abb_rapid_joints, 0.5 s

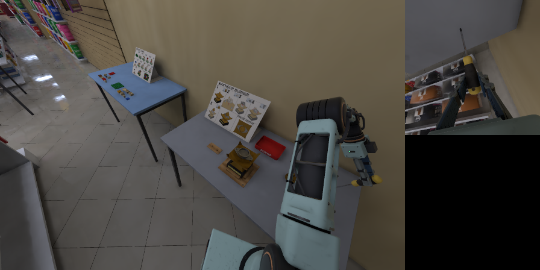R joints 1 64 -41 67 -10 65 105, 501 -403 192, -41 -60 -69, 82 -57 1, 32. Torso joints 412. Base. Camera -4 162 750, 66 23 -72, 34 -94 0
MoveAbsJ [1.0,64.3,-41.1,66.7,-10.4,65.3,104.9], vmax, fine, tool0;
g_MoveTo 31.8;
Set_torso [412.1];
Set_base [0.0,0.0,0.0];

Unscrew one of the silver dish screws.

MoveAbsJ [-5.1,75.9,-45.5,61.8,-15.3,72.3,113.5], vmax, fine, tool0;
g_MoveTo 0.0;
